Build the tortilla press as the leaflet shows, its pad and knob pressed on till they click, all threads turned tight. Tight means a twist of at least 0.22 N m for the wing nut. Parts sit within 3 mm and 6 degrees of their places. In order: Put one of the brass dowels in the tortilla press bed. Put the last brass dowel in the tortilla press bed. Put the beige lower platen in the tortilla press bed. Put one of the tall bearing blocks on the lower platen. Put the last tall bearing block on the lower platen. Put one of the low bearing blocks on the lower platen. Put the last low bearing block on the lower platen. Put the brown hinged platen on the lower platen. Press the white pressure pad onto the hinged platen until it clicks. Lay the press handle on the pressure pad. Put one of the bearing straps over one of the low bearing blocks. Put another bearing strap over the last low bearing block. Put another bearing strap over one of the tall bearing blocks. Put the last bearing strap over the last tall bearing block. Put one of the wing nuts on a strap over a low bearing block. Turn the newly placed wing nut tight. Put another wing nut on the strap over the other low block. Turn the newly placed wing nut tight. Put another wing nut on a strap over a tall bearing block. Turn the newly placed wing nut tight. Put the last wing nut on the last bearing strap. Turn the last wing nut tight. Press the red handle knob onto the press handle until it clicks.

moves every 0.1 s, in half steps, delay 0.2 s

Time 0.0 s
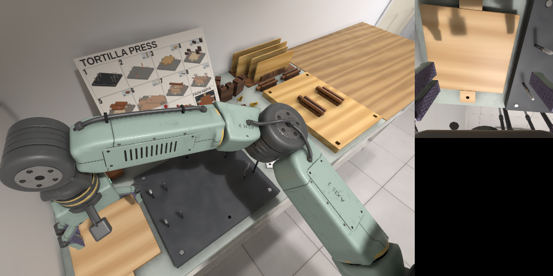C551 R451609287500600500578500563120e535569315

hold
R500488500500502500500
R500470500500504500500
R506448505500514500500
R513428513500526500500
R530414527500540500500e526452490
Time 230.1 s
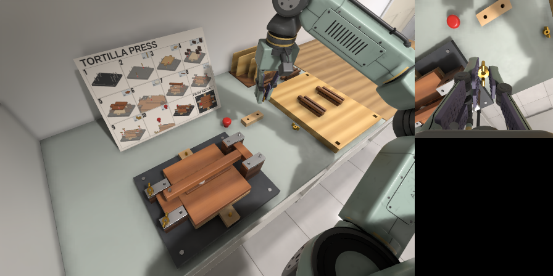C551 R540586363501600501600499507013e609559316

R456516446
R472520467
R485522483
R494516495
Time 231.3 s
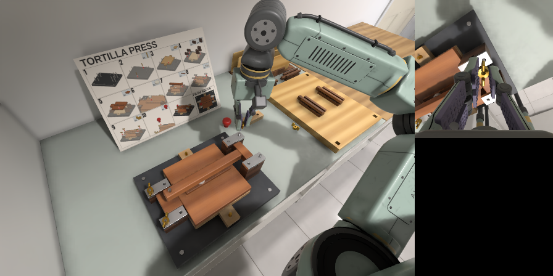C551 R528596348500600500600500506013e609560317

R500522500e504504498
R500514500
R500508500
R500506500
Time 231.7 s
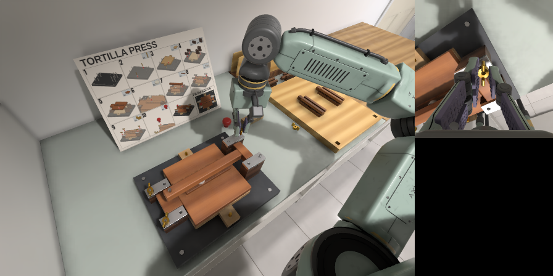C551 R528601348500600500600500506013e610561317

R500508500
R500508500
R500510500
R500508500
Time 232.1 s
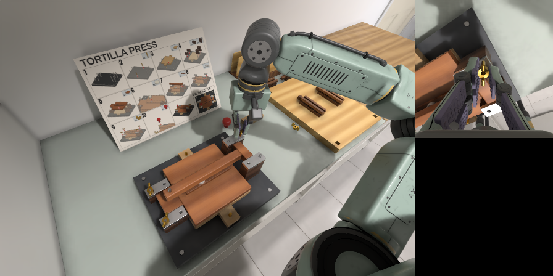C551 R528602348500600500600500506013e610562317

R500506500500508500500
R500504500498546499500e500502503
R500502500500588500500e499506504
R500502500500606500500e500496497
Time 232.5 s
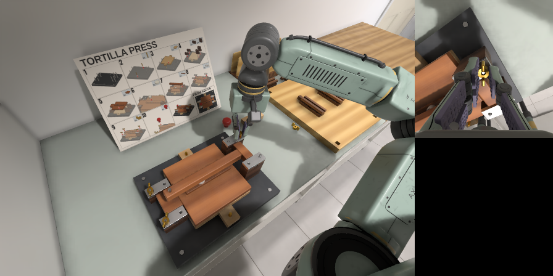C551 R528603348500600500600500491013e610562317

R500502500500612500500e500494497
R500502500500610500500e499500502
R499502502500604500500e498496499
R500502500500564500500
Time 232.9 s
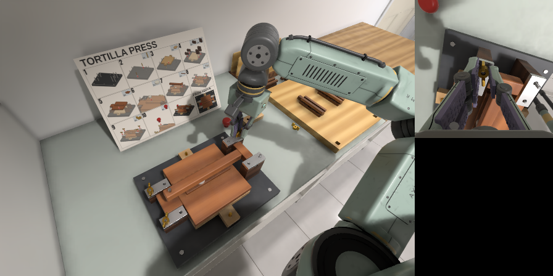C551 R528603348500600500561500421013e610562317

R500502500500524500500
hold
hold
R500502500500500500510
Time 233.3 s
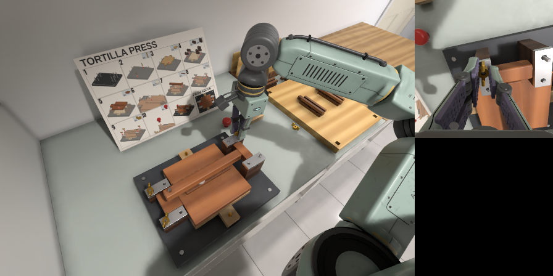C551 R528603348500600500536500407013e610561316

hold
hold
R500500500
R500498500
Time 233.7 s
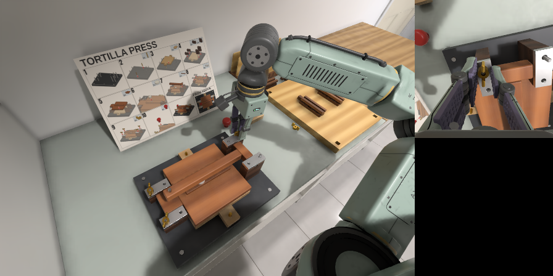C551 R528604348500600500536500407024e610561316

R500484500
R500470500500494500500
R498472490500474500500
R495482481500450500500
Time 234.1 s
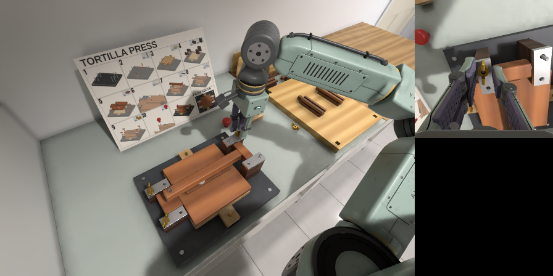C551 R528601348500600500538500407023e610560316

R492494462500438500500
R489500450500442500477
R492502465498466499500
R497500487498488499500
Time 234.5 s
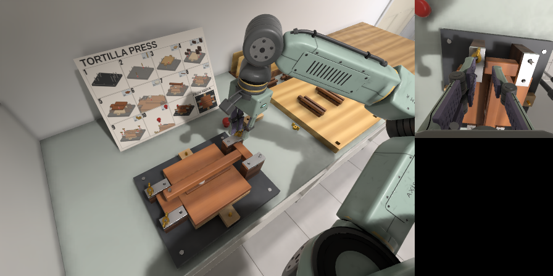C551 R526598340500600500571501429023e610565319

R500500500
hold
hold
R500502500
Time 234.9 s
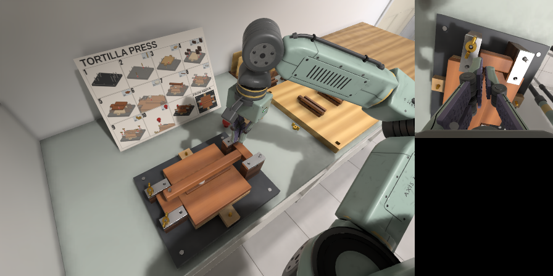C551 R526598339500600500575500434000e610565320

R500512500
R497520500
R489514504
R480504512
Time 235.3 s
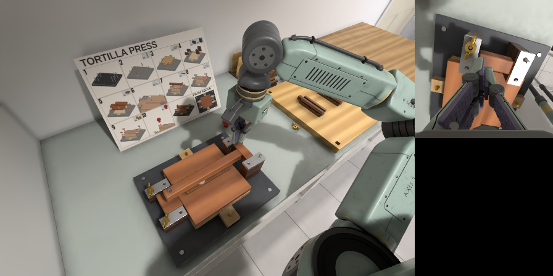C551 R526601339500600500574500433000e610566320

R475500531
R478500549
R495500557e483500512
R514500555e499504502
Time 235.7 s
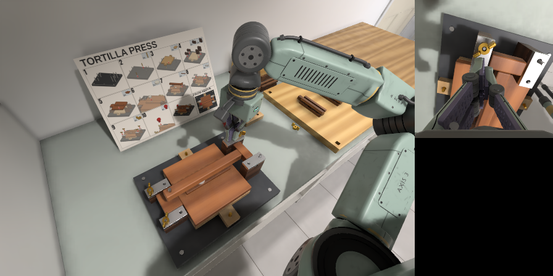C551 R521601345500600499574499433000e605566324

R536500544
R550500530
R558502511
R557502490
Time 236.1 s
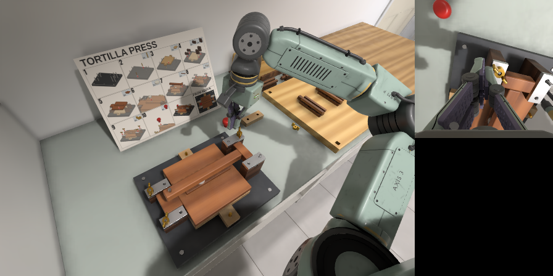C551 R527601355500600499574500433000e607568323

R546502475
R524500468
R490500458
R463500450e489480501
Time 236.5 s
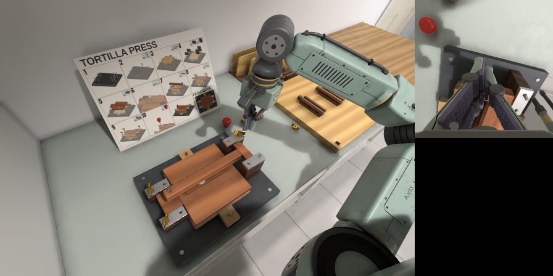C551 R537601351500600500574500433000e615571318

R450500447e479474506
R449500449e475474508
R458500476e473484514
R465500505
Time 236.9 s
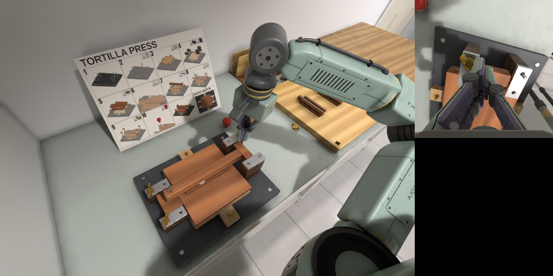C551 R527601339501600500575500433000e611566318

R468500533
R473500550
R492504558
R514506560
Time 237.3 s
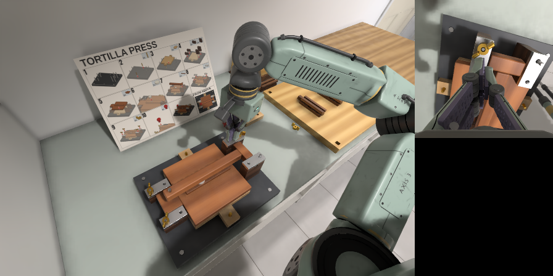C551 R521601344501600500574499433000e605564323

R536500544
R549498529
R558500508e541508471
R558500488
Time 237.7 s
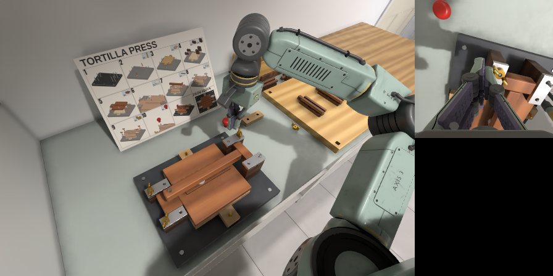C551 R527601355500600499574500433000e607568323

R543498475
R521500468
R490502458
R465500451
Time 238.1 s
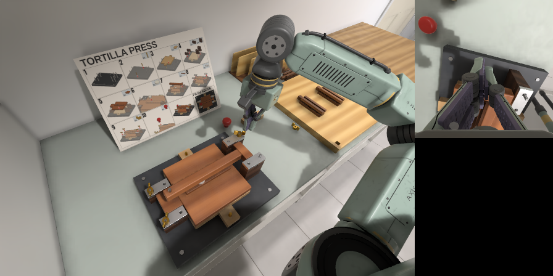C551 R536601351500600500574500433000e615569317

R453500447
R451500450
R456500475
R463500504
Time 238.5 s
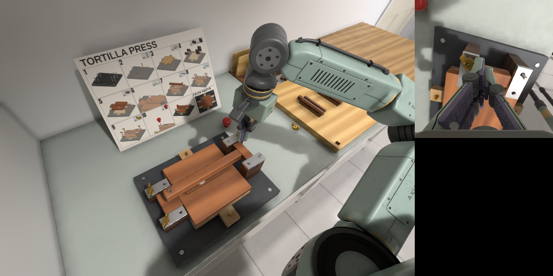C551 R528602340500600500575500433000e612566318

R471502533e473492517
R475502550
R487502538
R497502516
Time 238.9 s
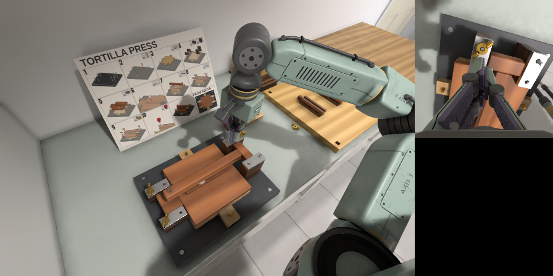C551 R521601344500600500574499433000e605564322

hold
hold
R507500523
R518500545
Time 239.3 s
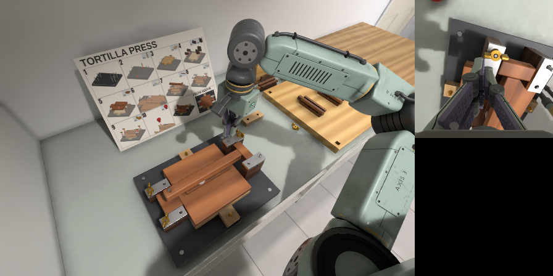C551 R521602346500600499575500433000e605564323

R533500545
R547502530
R557504510
R559502491e545510467
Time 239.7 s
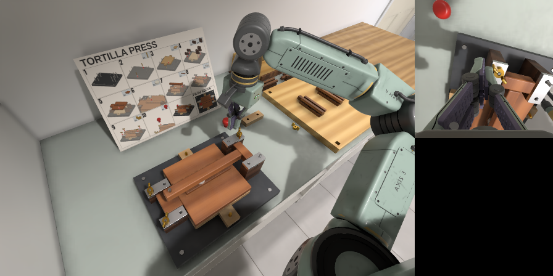C551 R527601354500600499575500433000e607567323

R546502478e540504466
R521500468
R490500458
R465500451
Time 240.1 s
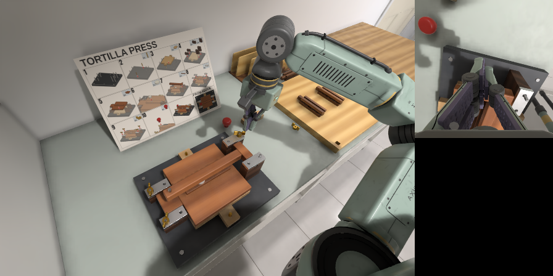C551 R536602351500600500574500433000e615569316

R451500445
R451500450
R458500476
R463500504
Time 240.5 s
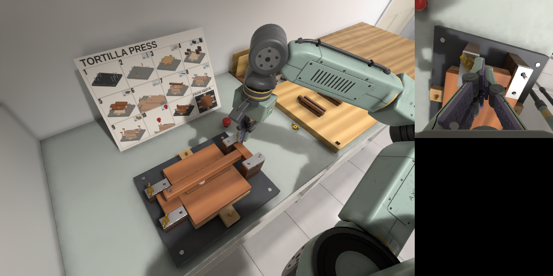C551 R528602340501600500575500433000e612565318

R469500532
R474500551e471496520
R494502559
R515502558
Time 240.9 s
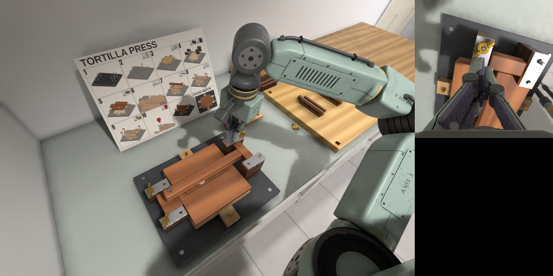C551 R521602345500600500575500433000e605563322

R536500544
R550502533
R558506511
R560502489
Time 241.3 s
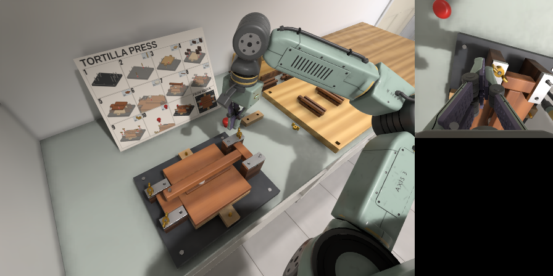C551 R528602355500600499574499433000e607566322

R546502475e540504466
R525498472
R511488480
R502478494500492500523
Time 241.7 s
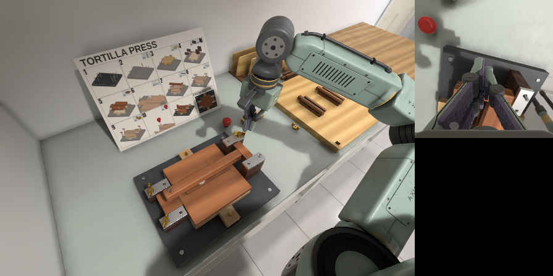C551 R536602351500600500574500433000e615568316

R491484498500454500500
R484498497500414500500e488510518
R484502497498396499500e489504514
R483498496500390500500e487500513
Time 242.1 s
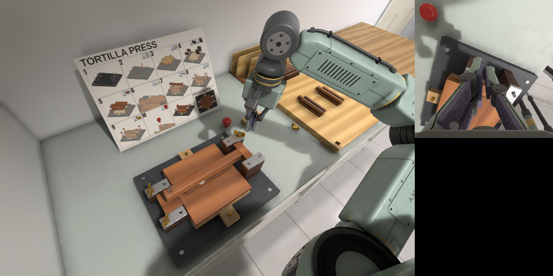C551 R535599350500600500592500461010e614569318

R483498496500390500500e486498512
R484500497500390500500e488496508
R484500497500390500500e488496508
R483500496500392500500e488496508
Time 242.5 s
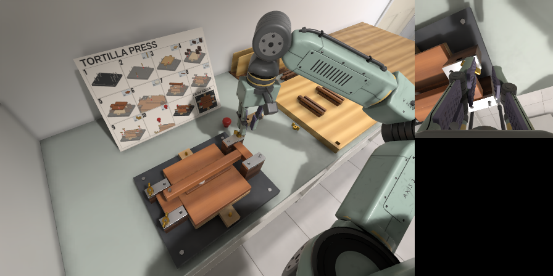C551 R532599349500600500591500541023e611569320

R483500496500394500500e487504513
R484498497500400500500e489496507
R490498500500436500500e496490499
R496500499500478500500e500494497
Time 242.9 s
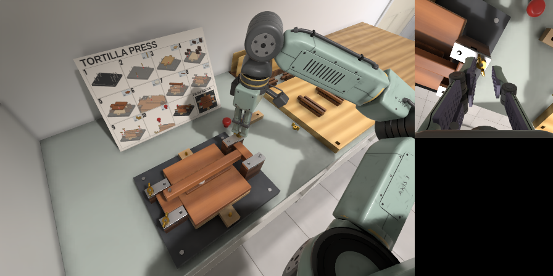C551 R528599348500600500534500594023e609568322

hold
hold
R502512501500508500500
R503522500500516500500
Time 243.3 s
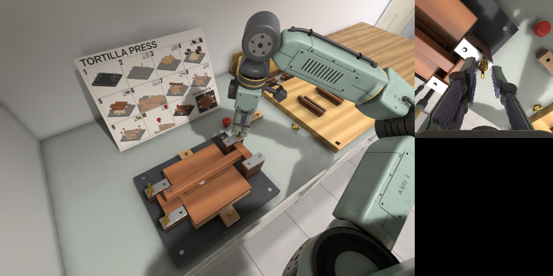C551 R527599348500600500525500597023e608568322

R500524500
R500520500500504500500
R500514500
R500506500500500500477
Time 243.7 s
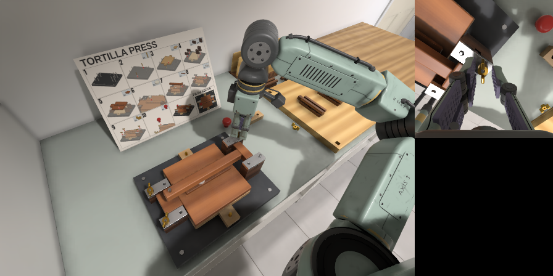C551 R528603348500600500532500595023e610569322

hold
R500500500
hold
hold
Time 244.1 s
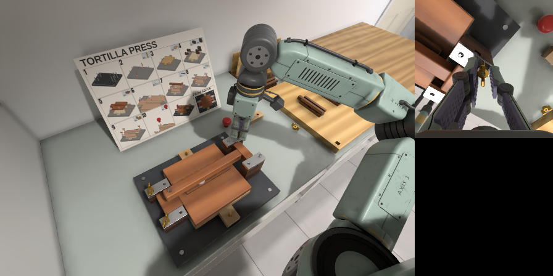C551 R528604348500600500532500595014e610569322

hold
hold
hold
R502500501500508500500
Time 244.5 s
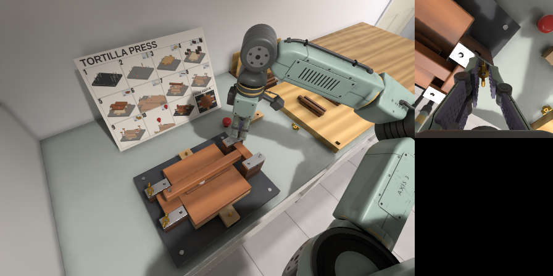C551 R528604348500600500532500595013e610570322

R502500501500544500500e504474483
R502500501500584500500
R500500500500604500500e503466477
R501500498500608500500e503482487
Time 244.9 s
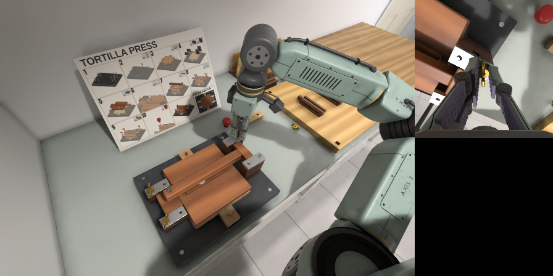C551 R528604348500600500560500580013e610565319

R501500498500606500500e501494496
R501500498500606500500e501500498
R500500500500608500500e498498499
R500500500500604500500e500500500
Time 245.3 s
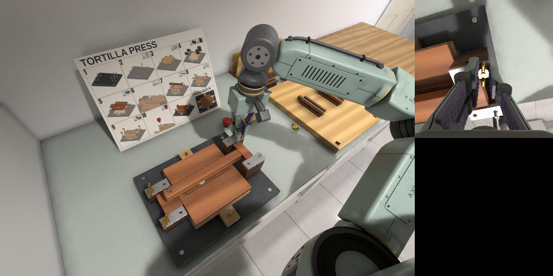C551 R528604348500600500599500512013e611563317

R500500500500586500500
R500500500500566500500e498492496
R500500500500536500500
hold
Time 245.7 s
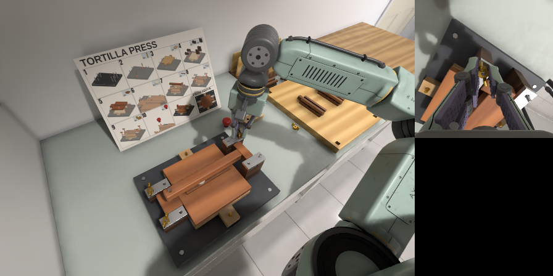C551 R528604348500600500587500451013e611562317

R500500500500506500500
hold
hold
R500500500500502500511
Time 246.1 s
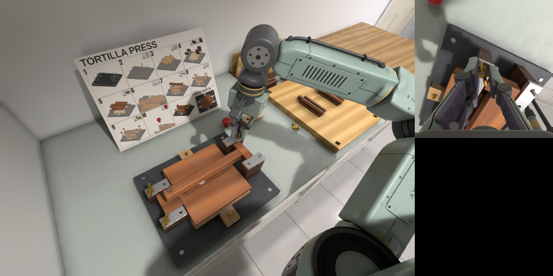C551 R528604348500600500585500447013e611562317

hold
hold
hold
hold
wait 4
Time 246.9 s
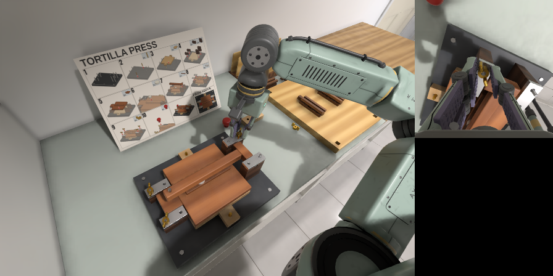C551 R528604348500600500585500447025e611562316

hold
R500480500
R506462502
R530458517500490500500
R562466532500478500500
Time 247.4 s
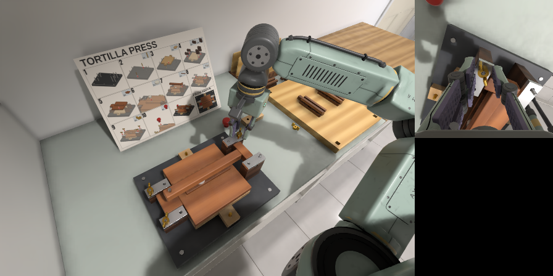C551 R528601348500600500585500447024e610560316

R589478546500466500500
R602492552501458498500e541540481
R605500554501452498500e536516468
R607502555498446499500e531500461
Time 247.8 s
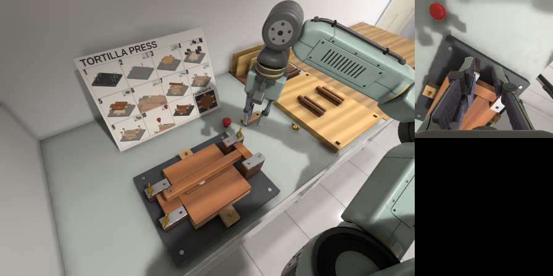C551 R543595356499600500593501464024e618567313

R607506555500444497500e527506470
R607516555501442498500e524510473
R601534553501442498500e523516478
R594554550501446498500e522518479
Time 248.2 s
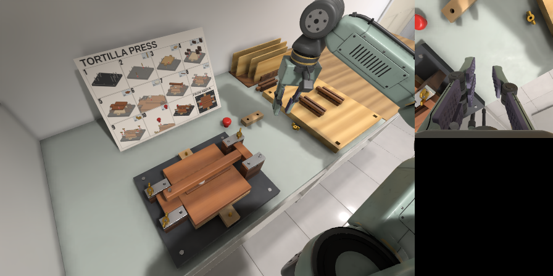C551 R566596368500600499600500504024e624569306

R577570541501452498500e521522481
R557578531501458498500e520534488
R541578520501468498500e519542495
R524568512501478498500e517538495
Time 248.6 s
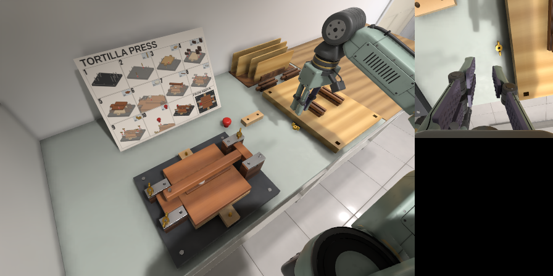C551 R585608377500600499591500541024e628575303

R511552506503486500500e511526496
R503536503502490501500e507520498
R500518500500496500500e503510500
Re500506503
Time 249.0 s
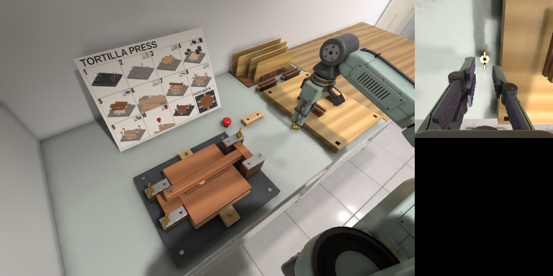C551 R589621380500600500584500554024e631581302

hold
hold
R500504503500502500500
R500508503
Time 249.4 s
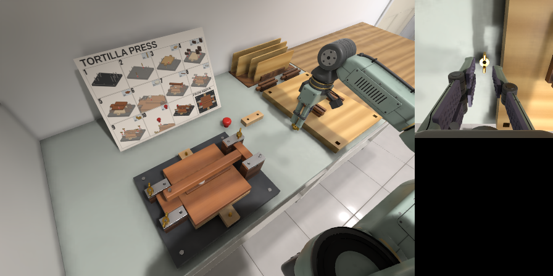C551 R589623380500600500583500555024e631582303

R499516502500502500500
R499524502
R500528500
R500528500
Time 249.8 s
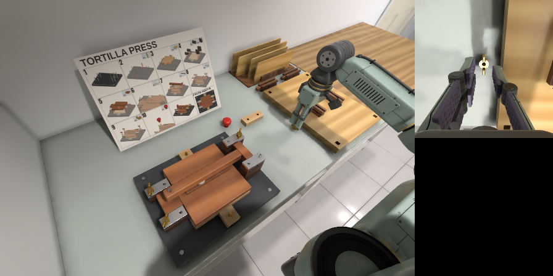C551 R589625380500600500584500554024e631584303

R500524500e504506495
R500516500
hold
hold
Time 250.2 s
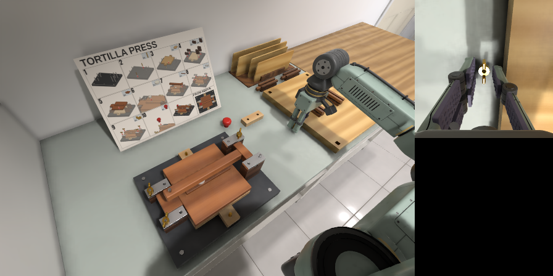C551 R589631380500600500584500554024e632586302

R500500500500500500476
hold
hold
hold
